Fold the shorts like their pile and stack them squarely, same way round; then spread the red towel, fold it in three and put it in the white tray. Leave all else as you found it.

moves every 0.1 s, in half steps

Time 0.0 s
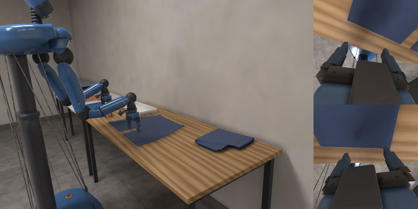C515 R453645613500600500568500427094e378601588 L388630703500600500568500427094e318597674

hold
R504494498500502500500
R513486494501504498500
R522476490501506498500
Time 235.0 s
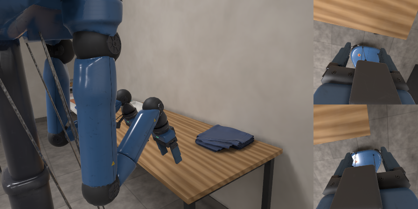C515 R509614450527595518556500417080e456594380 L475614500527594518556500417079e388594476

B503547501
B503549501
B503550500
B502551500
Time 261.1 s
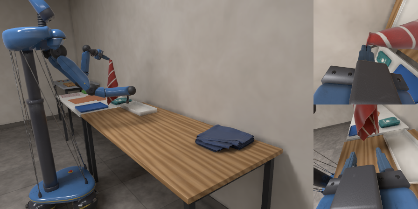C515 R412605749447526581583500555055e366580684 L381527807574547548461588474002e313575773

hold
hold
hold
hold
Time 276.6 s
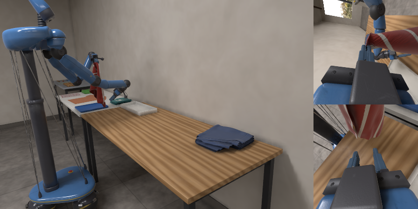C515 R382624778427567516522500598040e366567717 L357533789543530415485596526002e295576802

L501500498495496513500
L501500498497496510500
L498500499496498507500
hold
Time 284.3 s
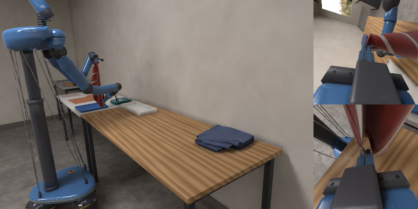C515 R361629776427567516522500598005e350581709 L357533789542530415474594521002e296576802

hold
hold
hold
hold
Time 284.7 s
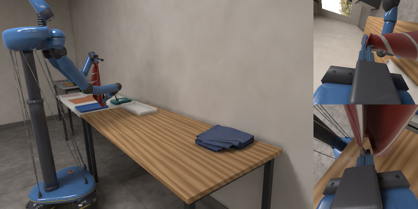C515 R361629776427567516522500598005e350581709 L357533789542531415474594521002e296576802

hold
hold
hold
hold
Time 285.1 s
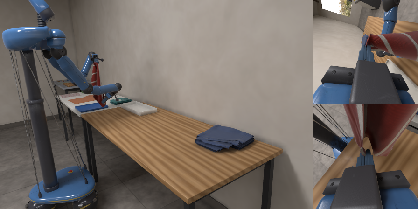C515 R361629776427567516522500598005e350581709 L357533789542531415474594521002e296576802

hold
hold
hold
hold
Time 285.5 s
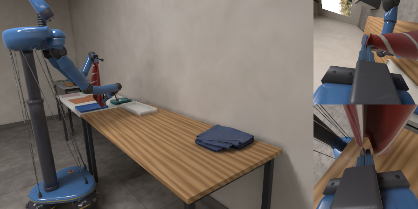C515 R361629776427567516522500598005e350581709 L357533789542530415474594521002e296576802

hold
hold
hold
hold
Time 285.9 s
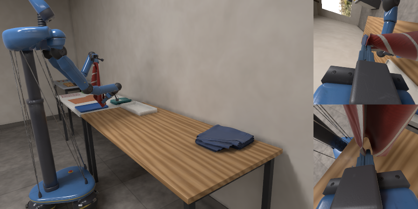C515 R361629776427567516522500598005e350581709 L357533789542531415474594521002e296576802

hold
hold
hold
hold
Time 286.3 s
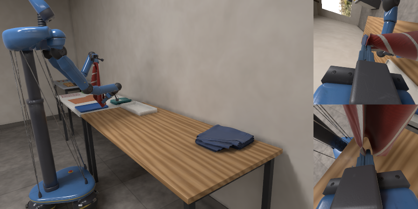C515 R361629776427567516522500598005e350581709 L357533789542530415474594521002e296576802

hold
hold
hold
hold
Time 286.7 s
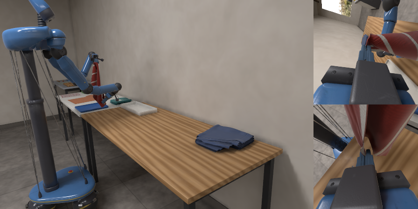C515 R361629776427567516522500598005e350581709 L357533789542530415474594521002e296576802

hold
hold
hold
hold
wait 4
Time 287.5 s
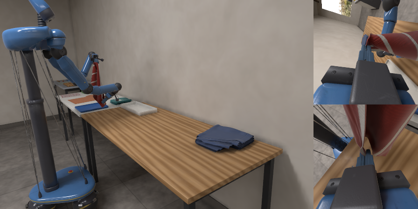C515 R361629776427567516522500598005e350581709 L357533789542530415474594521002e296576802

R504498498499502497500 L501502503502496501500
R510498494500504496500 L501504505504494500500
R515496490499506495500 L502506508504492500500
R517496487499508495500 L503510511507490500500
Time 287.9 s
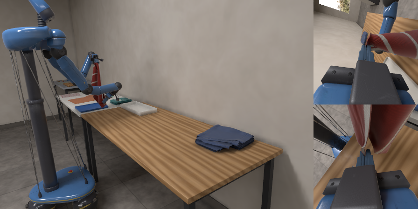C515 R363629775430569518525500597005e349582707 L357534790546533417473594522002e295577802

R521496484500510493500 L504512514509488501500
R526494483499510490500 L504514516509484501500
R532490481498512487500 L505518519510482499500
R533490479497514485500 L506520522513480498500
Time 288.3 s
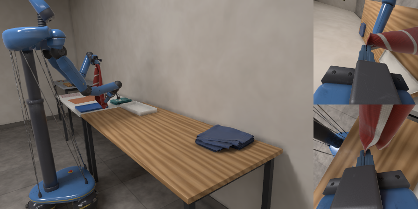C515 R369628772437574523532498595005e348584703 L358537794555538426471592526002e293578801

R535488479497516485500 L508520523514478499500
R537486480497516485500 L508522526516476500500
R538486478497516485500 L507524527514476499500
R537484480497516485500 L507524527514476499500
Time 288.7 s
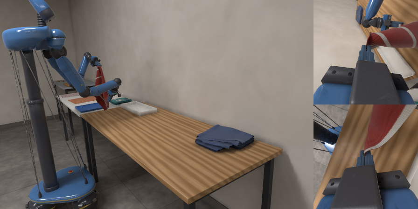C515 R379624766451582529545495589005e347586698 L360543801569546443466589531002e289581799

R536482481497516485500 L508524526514478499500
R533484482497516485500 L507522525514480499500
R519490490499510490500 L504514516509488501500
hold
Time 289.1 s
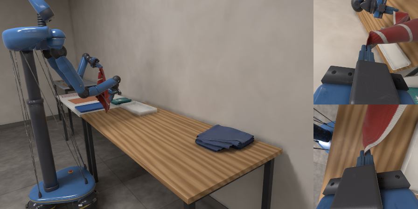C515 R384621763462587532553492585005e346588696 L361547805575550456463586534002e287583796

R500500500 L500500500
hold
hold
hold
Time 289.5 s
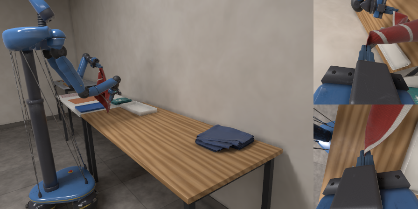C515 R384622763462587532553492585005e346588696 L362547805575550456463586534002e287583796

hold
hold
hold
hold
